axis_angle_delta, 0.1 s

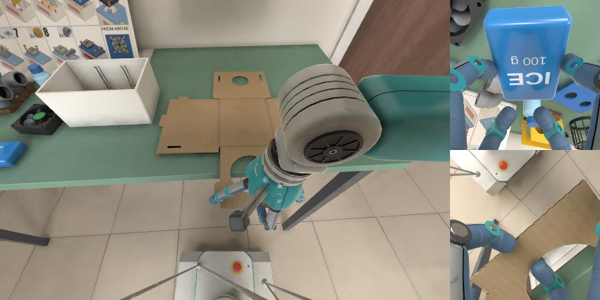R 265 -62 -2, 0 11 -99, 100 6 1, 23, tips 0 -20 111, 84 0 118, 0 17 111, -81 0 119. L 433 560 131, 28 21 -94, -95 18 -25, 55, tips 0 48 123, 40 0 123, 0 -21 119, -21 0 119. Base. Head 0 54. Camera 149 0 322, 58 0 -81, 0 -100 0

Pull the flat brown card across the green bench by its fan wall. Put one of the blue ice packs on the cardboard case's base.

right position: -2.7 -0.2 -0.1; rotation: 1.00 0.07 0.00 7.8; gripper: 0.8; thumb: 0.0 0.6 -0.3; index: -0.3 0.0 0.1; middle: 0.0 -1.0 -0.6; ring: 0.5 0.0 0.3
left position: -0.5 -4.7 0.0; rotation: -0.03 0.03 -1.00 9.0; gripper: 4.0; thumb: 0.0 -1.5 -0.1; index: -1.7 0.2 -0.4; middle: 0.0 0.0 0.0; ring: 0.0 0.0 0.0
base: 0.0 0.0 0.0
head: 0.1 0.0
